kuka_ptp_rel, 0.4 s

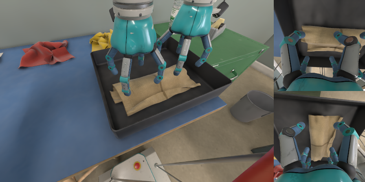R joints 49 64 -61 130 72 -87 -63, 324 -252 75, -3 1 -100, -73 68 2, 96, tips 0 -55 123, 54 0 123, 0 55 123, -54 0 123. L joints 76 -1 -75 81 -108 90 53, 320 -113 74, -2 0 -100, 74 -68 -2, 96, tips 0 55 123, 54 0 123, 0 -54 123, -54 0 123. Torso joints 467. Base. Head -26 52. Camera 144 -33 253, 56 -27 -78, -44 -90 0

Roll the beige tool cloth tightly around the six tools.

R: PTP_REL {A1 0.28, A2 -1.85, A3 -0.38, A4 -0.68, A5 -1.96, A6 -0.48, A7 3.38}
R: GRIP(96.3)
L: PTP_REL {A1 0.78, A2 -1.39, A3 -0.61, A4 -2.92, A5 -0.58, A6 -1.11, A7 -3.70}
L: GRIP(96.0)
